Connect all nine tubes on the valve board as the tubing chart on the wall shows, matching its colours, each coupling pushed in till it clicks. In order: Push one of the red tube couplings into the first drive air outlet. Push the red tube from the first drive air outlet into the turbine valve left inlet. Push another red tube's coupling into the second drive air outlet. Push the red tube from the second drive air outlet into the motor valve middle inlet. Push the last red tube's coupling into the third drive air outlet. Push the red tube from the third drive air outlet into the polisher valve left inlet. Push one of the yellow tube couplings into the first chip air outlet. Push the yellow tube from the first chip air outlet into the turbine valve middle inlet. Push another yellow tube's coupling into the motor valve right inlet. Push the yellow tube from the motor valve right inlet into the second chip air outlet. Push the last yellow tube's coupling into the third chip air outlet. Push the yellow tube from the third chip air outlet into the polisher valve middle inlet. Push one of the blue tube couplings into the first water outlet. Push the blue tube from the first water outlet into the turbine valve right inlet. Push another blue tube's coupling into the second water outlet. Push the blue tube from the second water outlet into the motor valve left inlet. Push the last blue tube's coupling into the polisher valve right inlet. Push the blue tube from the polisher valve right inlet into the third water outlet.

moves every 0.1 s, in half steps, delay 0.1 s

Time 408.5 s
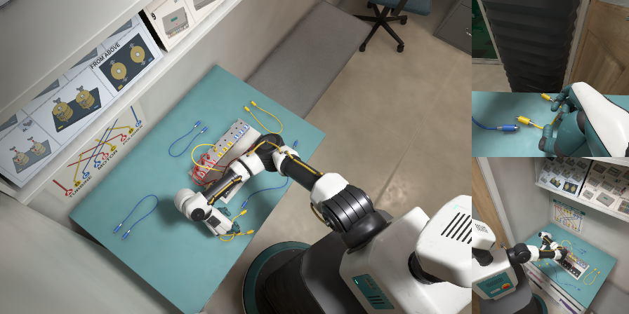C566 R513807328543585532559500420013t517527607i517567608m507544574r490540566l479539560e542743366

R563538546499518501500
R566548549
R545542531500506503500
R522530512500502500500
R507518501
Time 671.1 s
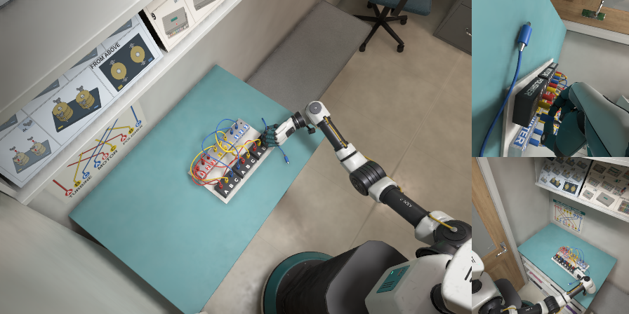C566 R541800411414546524473498404002t518533607i518555610m507544566r490542559l479541553e628769356

R502494496
hold
hold
R500496497
hold
R500496497
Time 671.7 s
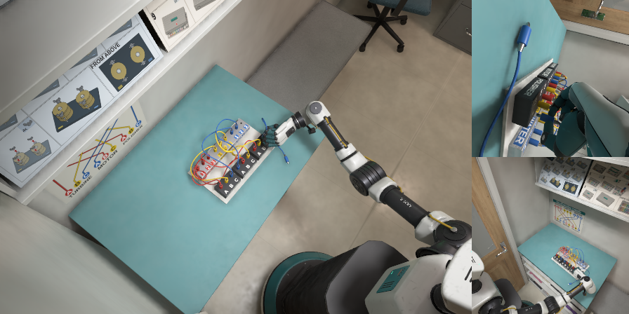C566 R541800411414546524473498404002t518533607i518555610m507544566r490542559l479541553e628769356

R504498499
R504500499
R504500499
R500502497
R500502497
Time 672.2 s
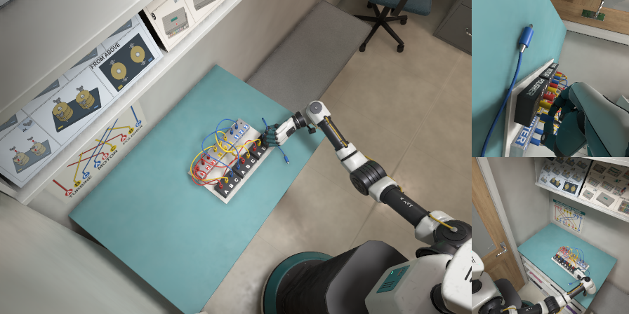C566 R541800411414546523473498404002t518533607i518555610m507544566r490542559l479541553e628769356

R499502496
R500500494
R500500494
R500500494
hold
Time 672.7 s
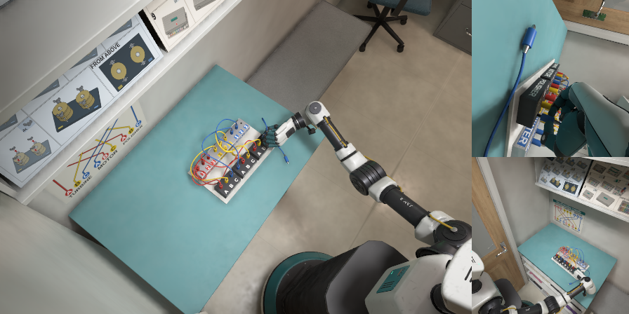C566 R541802411414545524473498404002t517533607i518555610m507544566r490542559l479541553e628769356

R499500496m500500501r500500501l500500501
Rt501503498
Rt501504497i502492495m500500499r500500499l500500499
Ri502491495m500500498r500501498
Rt501505497i502490494m500500497l500501498
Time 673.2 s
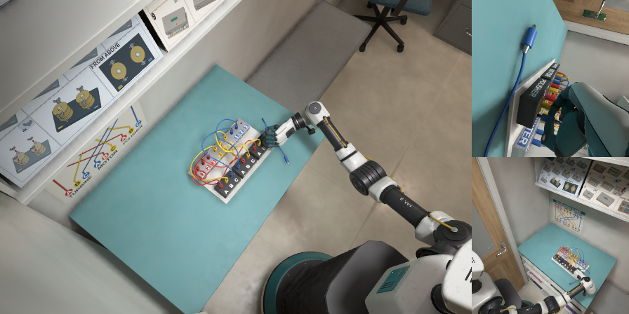C566 R541802411414545524473498404001t517533607i519555610m507544566r490542559l478541553e628769356

R500496494m500501498r499501498
R500492494l500501499
R500490494
R500490494t501503498i502492495m500500499r500500499
Rt500502498i501493496m500500501r500499500
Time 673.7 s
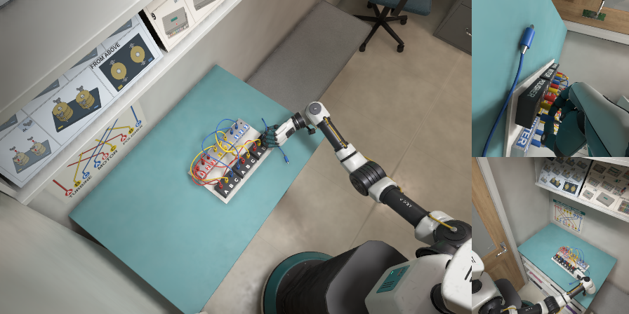C566 R541801411414546524473498404002t518533607i518555609m507545563r489543556l478542551e628769356

Rm500499502r500499501l501499501
Rr500499502l501499502
Rt500502499m500499502
hold
hold
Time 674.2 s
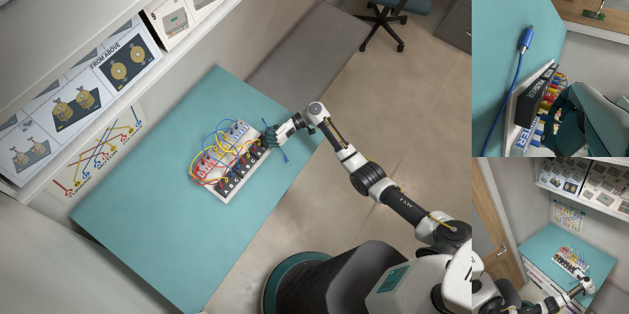C566 R541801410414546524473498404001t518533607i518555610m507544565r490542558l479541553e629770356

hold
R500498497
R500500497
R500500497
R500500497
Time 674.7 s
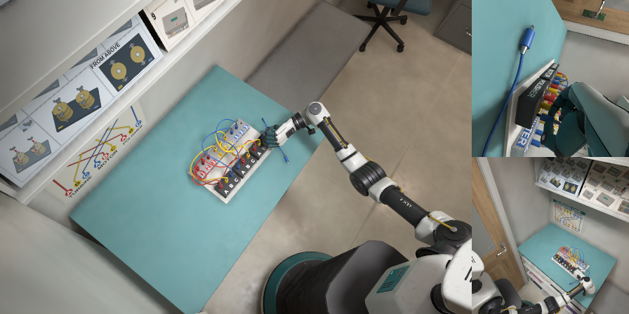C566 R541801411414546524473498404001t518533607i518555610m507544566r490542558l479541553e628769356

R500500497
R502502496
Rm500500501r500500501
Rt500503498i502492496
Ri502492495m500501499r500500499
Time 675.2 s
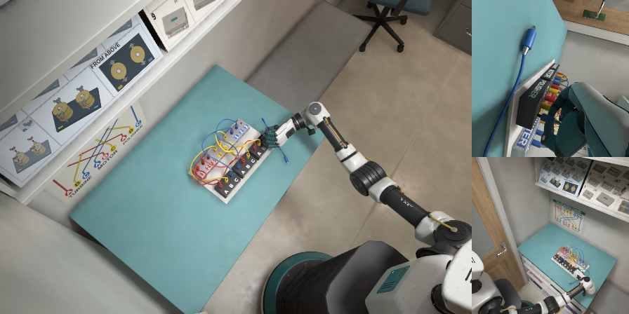C566 R541802411414545524473498404001t517533607i518555610m507544566r490542559l479541553e628769356

Rt501504498i502491495m500501498r500501498l500500499
Rt501505497l500501498
Ri501490494m500500498r500501498
R500498497
R500494497
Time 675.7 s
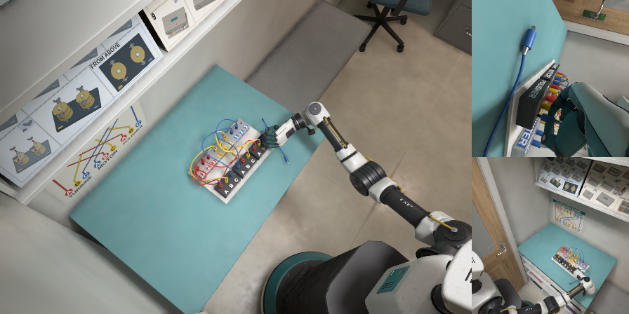C566 R541802411414545524473498404001t517533607i518555610m507545564r490543557l478542551e628769356

R502492496
R505492496t501504498i502491495m500501499r500500499
R506492498t500502499i501493496m499500500
Rm500500502r500499501l501499501
R502498496m500499503r500499502l501499502
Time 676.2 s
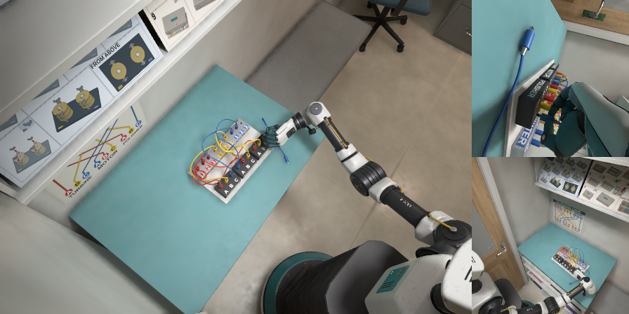C566 R542801411414546524473498404002t518533607i518555610m506545563r490543556l478542551e629770356

R500502497r500499503
R500504497
hold
R502502496m500500501l500500501
Rt500503498
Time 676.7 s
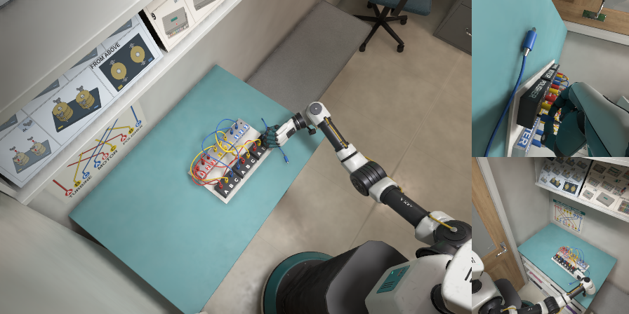C566 R542802411414545524473498404001t517533607i518555609m507544566r490542559l479541553e629769356

R500500497i502492495m500500499r500500499l500500499
Rt501504497i502491495r500501498
Rt501505497m500501498l500501498
Ri502490494m500501498r500501498
Rt501506497l500501499
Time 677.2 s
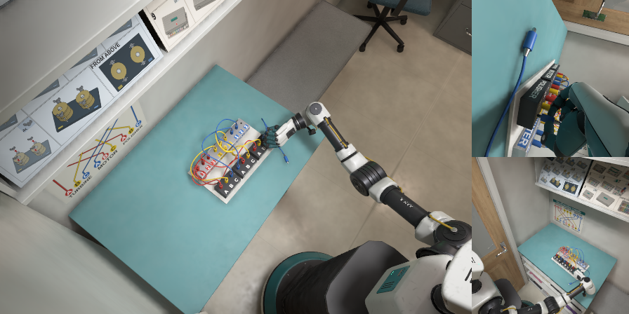C566 R542802411414545523473498404001t518533607i519555609m507545565r490543557l478541552e629769356

Rt501512493i502484489m500499500r499500500l501500500
R500500500t502521487i501477482r500500501
R501500502t504525483i503474477
R500500500m500501499r500500499
R499502498t505525482i506473476l500500499
